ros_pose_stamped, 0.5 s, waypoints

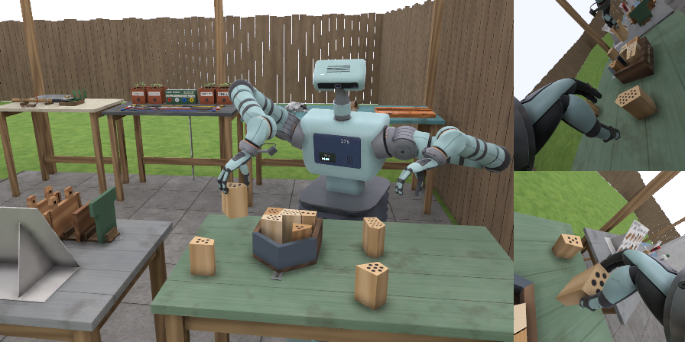R 628 -152 1026, 0 0 -100, 79 -61 0, 54, tips 13 6 105, 17 72 105, 3 72 105. L 400 321 1016, 21 -15 -97, -78 56 -26, 63, tips 12 -2 105, 18 -77 105, 3 -77 105. Base. Camera 1733 525 1491, -84 -46 -30, -47 88 -2
right_pose: {position: {x: 0.6283, y: -0.1520, z: 1.0260}, orientation: {x: 0.897, y: 0.443, z: -0.001, w: 0.001}}
right_gripper: {position: 0.0536}
right_thumb: {thumb_x: 0.0129, thumb_y: 0.0056, thumb_z: 0.1046}
right_index: {index_x: 0.0173, index_y: 0.0717, index_z: 0.1053}
right_middle: {middle_x: 0.0030, middle_y: 0.0719, middle_z: 0.1050}
left_pose: {position: {x: 0.3998, y: 0.3206, z: 1.0161}, orientation: {x: -0.452, y: 0.882, z: -0.116, w: 0.060}}
left_gripper: {position: 0.0629}
left_thumb: {thumb_x: 0.0122, thumb_y: -0.0017, thumb_z: 0.1046}
left_index: {index_x: 0.0176, index_y: -0.0772, index_z: 0.1055}
left_middle: {middle_x: 0.0034, middle_y: -0.0773, middle_z: 0.1053}
base: {forward: 0.0000, left: 0.0000, turn_left: 0.000}

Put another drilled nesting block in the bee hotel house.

right_pose: {position: {x: 0.6284, y: -0.1156, z: 1.0465}, orientation: {x: 0.659, y: 0.752, z: -0.002, w: -0.002}}
right_gripper: {position: 0.0391}
right_thumb: {thumb_x: 0.0131, thumb_y: 0.0186, thumb_z: 0.1038}
right_index: {index_x: 0.0178, index_y: 0.0638, index_z: 0.1049}
right_middle: {middle_x: 0.0032, middle_y: 0.0671, middle_z: 0.1043}
left_pose: {position: {x: 0.4006, y: 0.3203, z: 1.0158}, orientation: {x: -0.452, y: 0.882, z: -0.116, w: 0.060}}
left_gripper: {position: 0.0632}
left_index: {index_x: 0.0176, index_y: -0.0777, index_z: 0.1054}
left_middle: {middle_x: 0.0035, middle_y: -0.0775, middle_z: 0.1053}
base: {forward: -0.0001, left: 0.0001, turn_left: 0.000}
